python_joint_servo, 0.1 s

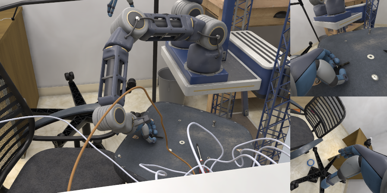R joints -19 -14 10 132 -29 32 50, 521 7 952, 0 0 -100, 100 0 0, 81, tips 13 -10 103, 18 89 104, 3 90 105, -11 90 102. L joints 18 73 -44 77 -155 -94 18, 472 459 659, -57 19 -80, 32 95 0, 11, tips 14 -23 91, 14 -56 92, 5 -36 63, -9 -34 56. Torso joints 360. Camera 651 1224 1289, -16 -84 -51, -98 18 1
right.servo_j([-0.334, -0.243, 0.176, 2.301, -0.504, 0.561, 0.875])
right.gripper.move(0.081)
right.move_thumb(0.013, -0.010, 0.103)
right.move_index(0.018, 0.089, 0.104)
right.move_middle(0.003, 0.090, 0.105)
right.move_ring(-0.011, 0.090, 0.102)
left.servo_j([0.311, 1.276, -0.773, 1.343, -2.707, -1.634, 0.308])
left.gripper.move(0.011)
left.move_thumb(0.014, -0.023, 0.091)
left.move_index(0.014, -0.056, 0.092)
left.move_middle(0.005, -0.036, 0.063)
left.move_ring(-0.009, -0.034, 0.056)
torso.move(0.360)

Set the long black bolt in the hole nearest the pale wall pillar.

right.servo_j([-0.333, -0.242, 0.176, 2.302, -0.505, 0.560, 0.877])
left.servo_j([0.309, 1.284, -0.779, 1.341, -2.702, -1.634, 0.307])
left.gripper.move(0.012)
left.move_thumb(0.014, -0.022, 0.091)
left.move_index(0.014, -0.057, 0.092)
left.move_ring(-0.009, -0.034, 0.055)
